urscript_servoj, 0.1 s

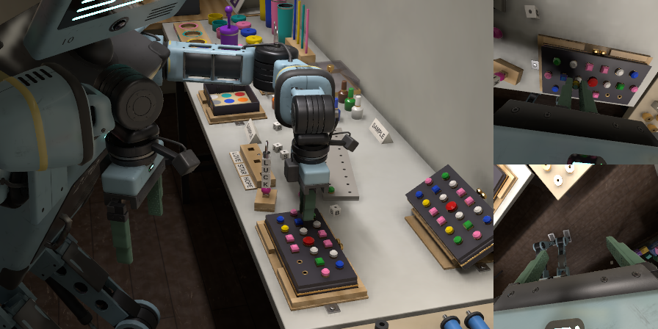R joints 24 118 34 131 -52 89 -129, 332 -314 260, 0 0 -100, 0 -100 0, 110. L joints 117 18 -82 90 87 -97 95, 521 44 90, -1 0 -100, 40 -92 -1, 14. Torso joints 354. Base. Camera 670 -1060 827, -21 84 -50, 97 24 0
servoj([0.4161, 2.0640, 0.5940, 2.2795, -0.9161, 1.5604, -2.2558]) # right
rq_move(0) # right
servoj([2.0398, 0.3060, -1.4388, 1.5654, 1.5137, -1.6867, 1.6643]) # left
rq_move(223) # left
set_torso([0.354])
set_base([0.000, 0.000, 0.0000])

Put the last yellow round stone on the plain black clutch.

servoj([0.4160, 2.0618, 0.5928, 2.2806, -0.9172, 1.5600, -2.2558]) # right
servoj([2.0418, 0.1527, -1.4502, 1.4330, 1.4906, -1.6762, 1.7072]) # left
rq_move(254) # left
